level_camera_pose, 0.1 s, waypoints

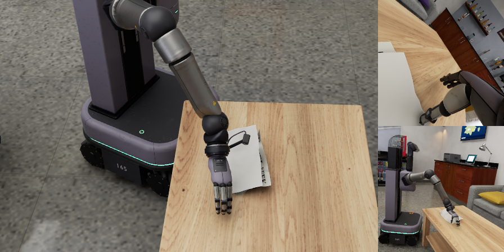R 35 1248 1098, -2 98 -21, 9 -20 -97, 80, tips 13 -7 104, 18 85 105, 3 85 105, -10 86 102. Camera 1699, -3 67 74, 100 5 0
R509812524498598479509480403080t500500500i500500500m500500500r500500500

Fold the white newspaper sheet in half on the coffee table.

R509812524498598480510481402080
